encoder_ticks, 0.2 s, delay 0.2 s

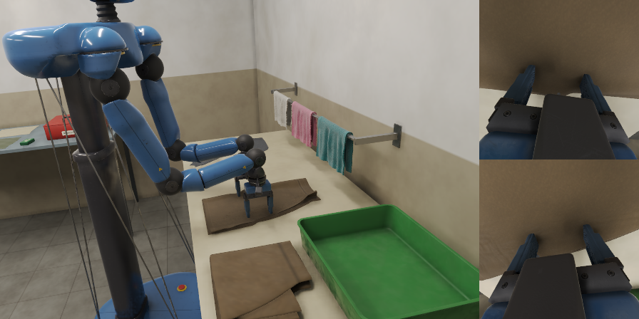R joints -22 15 86 0 -100 -82, 494 -48 17, 0 0 -100, 97 24 0, 80. L joints -13 4 99 0 -103 -64, 452 130 17, 0 0 -100, -97 -23 0, 80. Torso joints 677. Base. Camera 507 -1246 702, -6 93 -36, 100 3 -7
1796,2215,3022,2045,908,1120,80,1900,2097,3178,2048,872,1324,80,677,0,0,2048

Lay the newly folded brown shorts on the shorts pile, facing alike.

1796,2216,3012,2045,917,1120,68,1901,2098,3168,2048,879,1324,68,677,0,0,2048
